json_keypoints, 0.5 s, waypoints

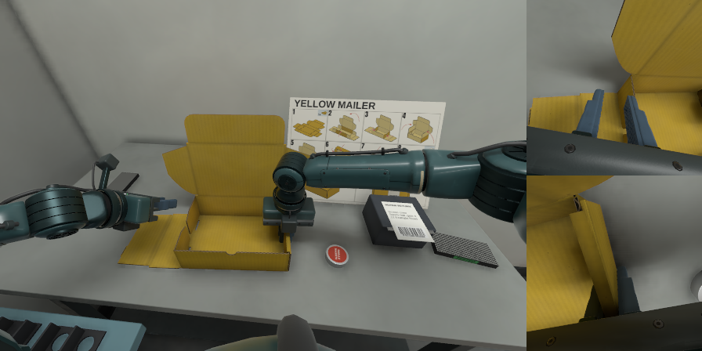R 445 -5 17, 1 -1 -100, 9 -100 1, 9. L 444 286 105, 74 -25 -63, -21 -97 15, 27. Base. Head 7 39. Camera 114 10 481, 77 10 -63, 12 -99 0
{"right": {"points": [444.8, -4.3, 137.1, 444.1, 9.5, 17.0, 446.8, -19.7, 17.2]}, "left": {"points": [355.6, 316.2, 180.0, 439.1, 262.9, 108.2, 448.8, 308.4, 101.3]}, "base": [0.0, 0.0, 0.000], "head": [0.123, 0.681]}

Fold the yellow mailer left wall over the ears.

{"right": {"points": [445.9, -3.7, 136.9, 445.1, 9.0, 16.7, 447.7, -18.8, 17.0]}, "left": {"points": [357.4, 383.6, 190.7, 415.5, 333.4, 98.0, 418.0, 352.2, 91.5]}, "base": [0.1, 0.4, 0.000]}
